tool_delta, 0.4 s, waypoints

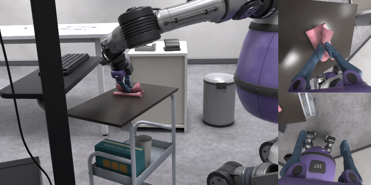R 240 131 1441, 0 100 0, 79 0 61, 100. L -61 367 1241, 19 86 47, 31 -50 81, 2. Camera 1019, -1 30 95, 100 4 0

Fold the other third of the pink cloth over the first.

R500500500 L500500500500500500514
